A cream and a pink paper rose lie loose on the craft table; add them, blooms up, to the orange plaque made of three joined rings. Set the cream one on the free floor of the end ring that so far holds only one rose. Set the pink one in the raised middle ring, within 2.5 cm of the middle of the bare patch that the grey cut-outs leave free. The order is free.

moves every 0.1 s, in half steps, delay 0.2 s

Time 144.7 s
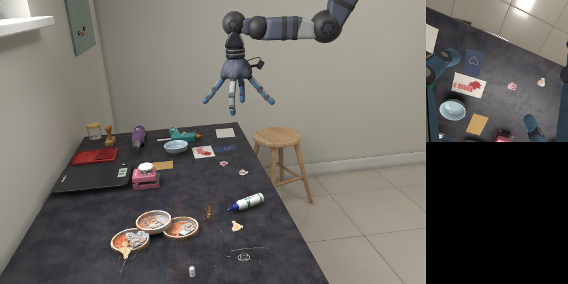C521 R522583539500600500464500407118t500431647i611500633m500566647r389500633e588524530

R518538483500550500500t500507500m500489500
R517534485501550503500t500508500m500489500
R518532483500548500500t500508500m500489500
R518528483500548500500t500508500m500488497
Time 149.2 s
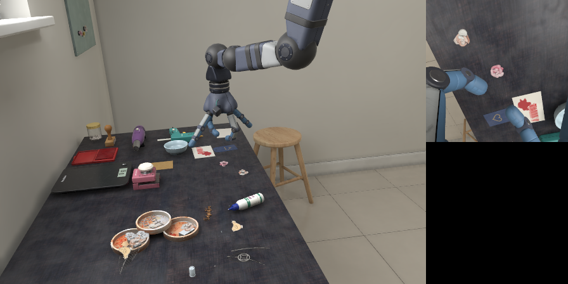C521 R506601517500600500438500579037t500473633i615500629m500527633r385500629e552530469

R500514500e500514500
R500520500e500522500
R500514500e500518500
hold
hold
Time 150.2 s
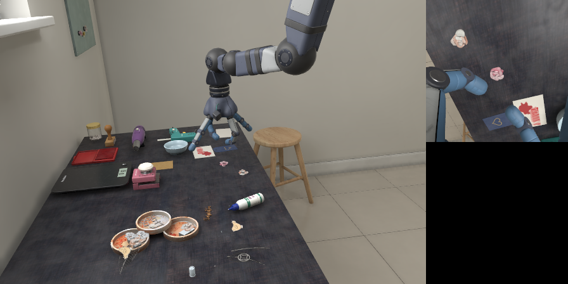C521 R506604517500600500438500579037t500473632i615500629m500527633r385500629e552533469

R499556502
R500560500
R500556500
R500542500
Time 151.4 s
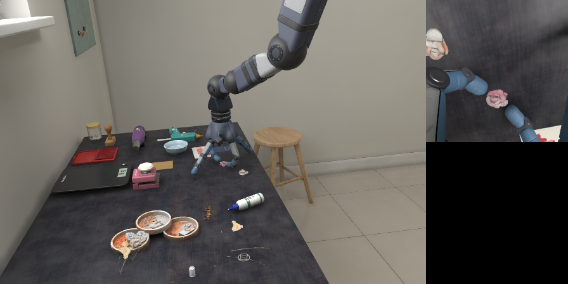C521 R506623518500600500438500578034t500475632i615500629m500525633r385500629e548531474

Rt500503500m500495500
Rt500503500m500495500
Rt500500499m500499499
Rt500501499i497500503m500497498r503500503
Rt500501498i495500504r505500504
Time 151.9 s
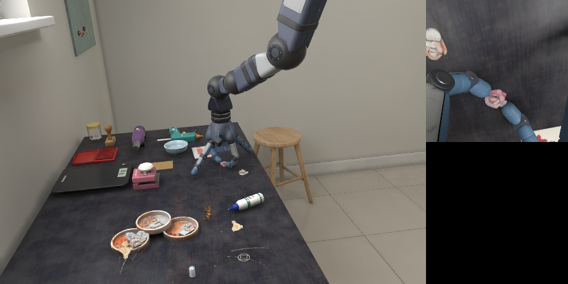C521 R506623518500600500438500578026t500479633i615500629m500520633r385500629e548531474

Rt500503499i495500504m500496498r505500504
R500498500i496500503r504500503
R500482500i495500504r505500504
R498466496i494500504r506500504
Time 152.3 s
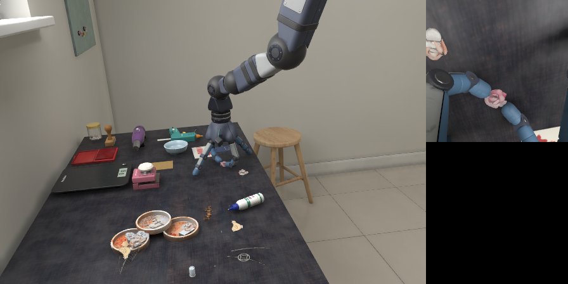C521 R506623518500600500438500578024t500479632i609500633m500519632r391500633e548531474

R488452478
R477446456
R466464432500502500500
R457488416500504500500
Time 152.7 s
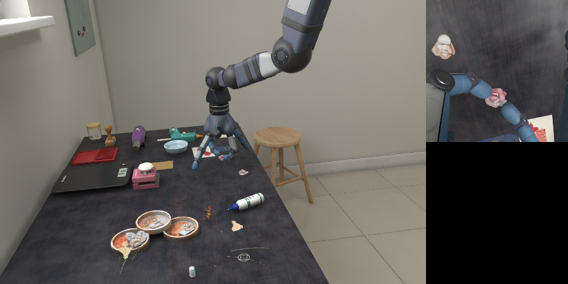C521 R504614513500600500438500578023t500480632i603500638m500519632r397500637e551533469

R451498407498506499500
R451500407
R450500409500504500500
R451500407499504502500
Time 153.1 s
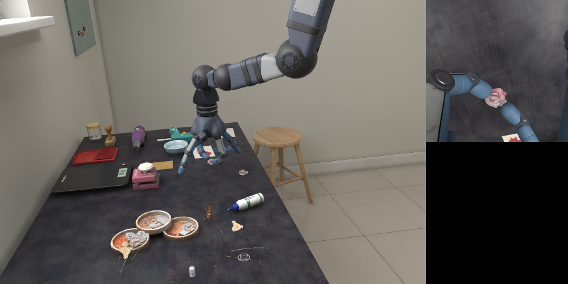C521 R494612495500600500441500580023t500480632i603500638m500519632r397500638e551534462

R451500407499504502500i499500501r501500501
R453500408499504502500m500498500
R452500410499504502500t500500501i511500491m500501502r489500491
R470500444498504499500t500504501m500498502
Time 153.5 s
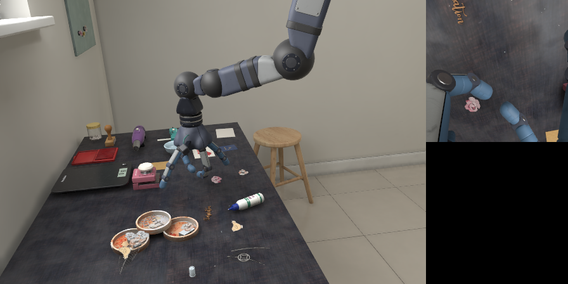C521 R484612474500600501443499582019t500481632i603500638m500517631r397500638e547533458

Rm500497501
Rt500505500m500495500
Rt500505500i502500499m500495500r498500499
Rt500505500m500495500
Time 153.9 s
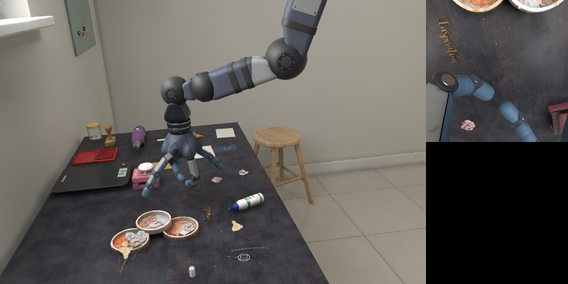C521 R480612467501600500445500583013t500485632i614500629m500514633r386500629e544533456

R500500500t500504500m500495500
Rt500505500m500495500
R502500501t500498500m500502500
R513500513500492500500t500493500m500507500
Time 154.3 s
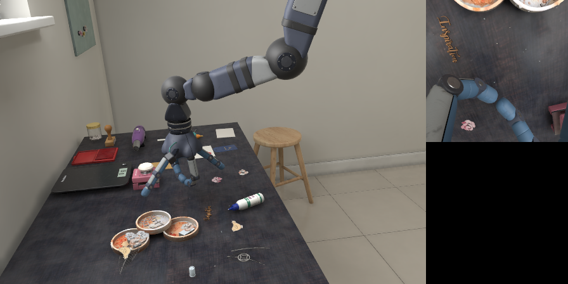C521 R480612467500600500445500583002t500491632i615500629m500509633r385500629e544533456

R526500529500482500500t500489500m500511500
R542500549500470500500t500488500m500513500
R553500564500462500500t500489500m500513500
R562500573500458500500t500492500
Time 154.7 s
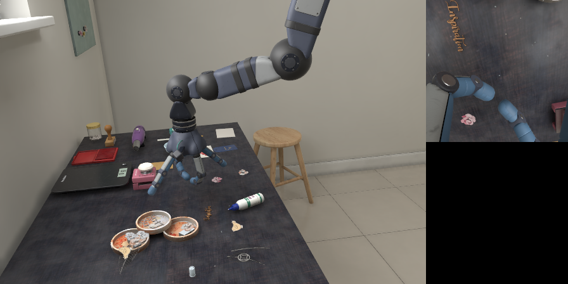C521 R485612473500600500435500576020t500481632i615500629m500517633r385500629e548534457

R560500572500456500500
R551500561500464500500
R538500544500474500500
R519500522501486498500
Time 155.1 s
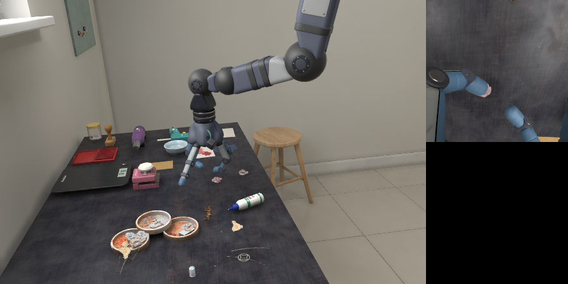C521 R498612488500600499415500553037t500473632i615500629m500526633r385500629e556535459

R506500506
hold
hold
R497504501502492501500
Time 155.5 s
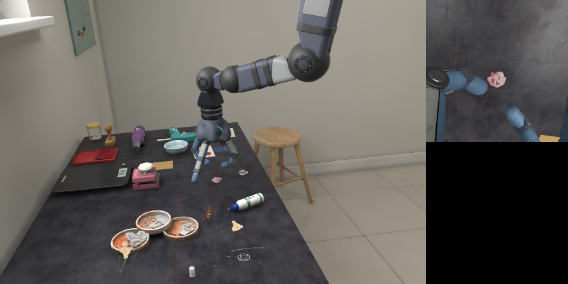C521 R500612491501600500412501547037t500473632i615500629m500527633r385500629e557535459

R497512501502486501500
R498532499500484500500
R498548499500488500500
R500546500500494500500
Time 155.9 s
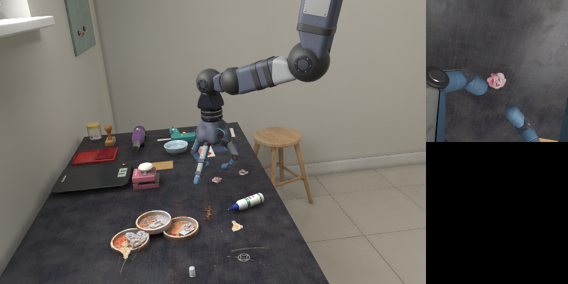C521 R500615491500600500408500540037t500473632i615500629m500527633r385500629e556535459

R501534498
R500518500
R500506500
hold
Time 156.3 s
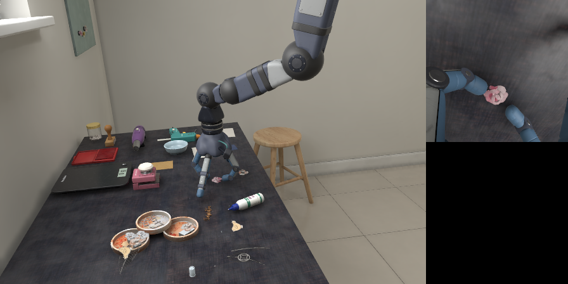C521 R500623491500600500407500537037t500473632i615500629m500527633r385500629e554535460

hold
R500502500t500504500m500497500
R502504501t500506500m500495500
hold
Rt500504500m500495500
Rt500503500m500495500
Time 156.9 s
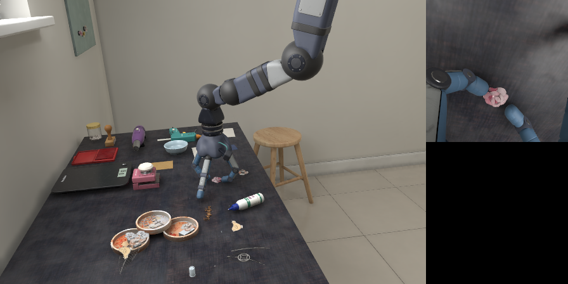C521 R500623491500600500407500537030t500477632i615500629m500524633r385500629e554535461

Rt500503500m500495500
Rt500499499m500499499
R501500498t500501498i497500502m500497497r503500502
Ri495500504r505500504
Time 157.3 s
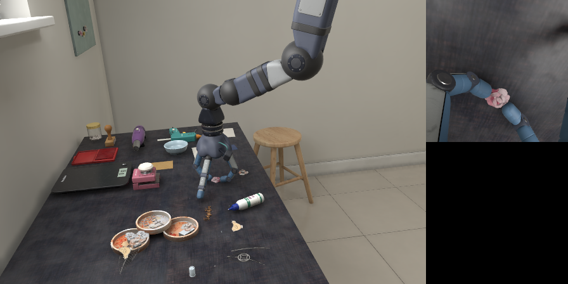C521 R500623491500600500407500537024t500480633i615500629m500520633r385500629e554535461

Rt500502499i494500505m500497498r506500505
Rt500502500i495500504m500498500r505500504
Ri494500504r506500504
Ri494500504r506500504
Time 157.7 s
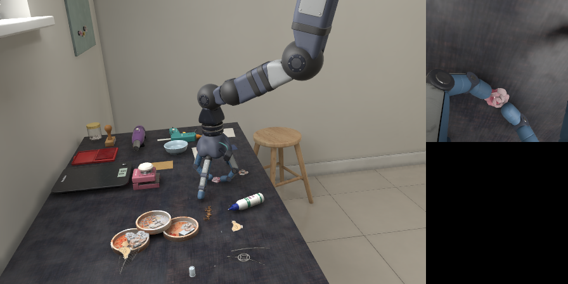C521 R500623491500600500407500537023t500480632i610500633m500519631r390500633e554535460

hold
hold
R500482500
R498460496499500502500
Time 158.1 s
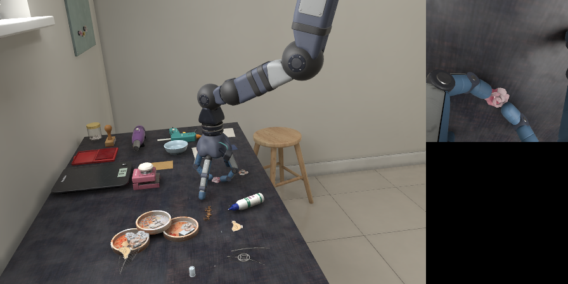C521 R500623491500600500407500537023t500480632i604500637m500519632r396500637e554535460

R482448473499506502500
R466450451500512500500
R448468427500522500500
R441490412500532500500
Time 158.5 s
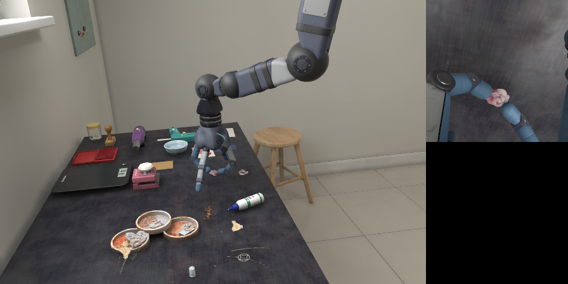C521 R497614485500600500409500541022t500480632i603500637m500519632r397500637e556535458

R435500406500536500500
R435500406498536499500
R437498407497534501500
R437500407499534502500
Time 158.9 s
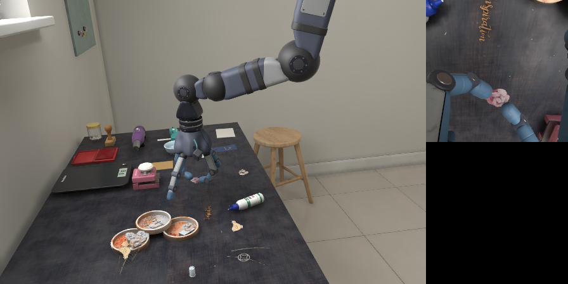C521 R484612466500600501422500563022t500480632i603500637m500519632r397500637e548534455

R438500408499534502500
R438498413499534502500
R450500431497528501500
R463500447498520499500
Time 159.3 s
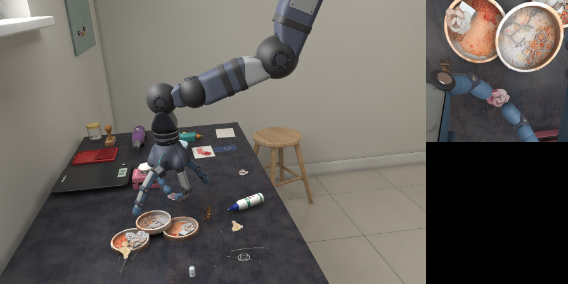C521 R471612446500600501440499580022t500481632i603500637m500519632r397500637e534529450

R482500473500510500500
hold
R502500501
hold
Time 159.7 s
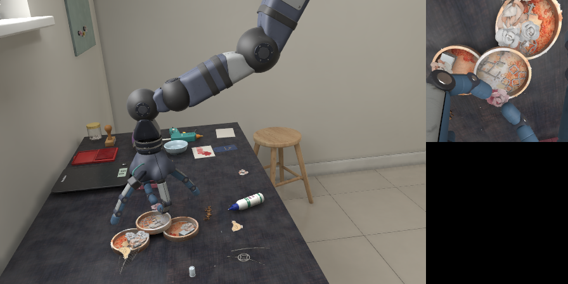C521 R466612439500600501448500585022t500481632i603500637m500519632r397500637e528526447

hold
hold
R501512503498502499500
R501524503498504499500
R501528503
